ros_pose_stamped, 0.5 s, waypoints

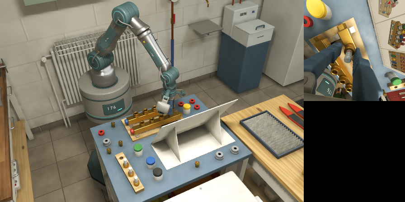R 487 239 955, 0 -1 -100, 76 -65 0, 35. Base. Camera 1512 -313 1973, -72 31 -63, 43 90 -5
pose: {position: {x: 0.4866, y: 0.2387, z: 0.9554}, orientation: {x: 0.910, y: 0.415, z: -0.003, w: 0.003}}
gripper: {position: 0.0347}
base: {forward: 0.0000, left: 0.0000, turn_left: 0.000}

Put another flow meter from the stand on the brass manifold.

pose: {position: {x: 0.4932, y: 0.2215, z: 1.0284}, orientation: {x: 0.884, y: 0.467, z: 0.000, w: 0.003}}
base: {forward: 0.0004, left: -0.0003, turn_left: 0.000}
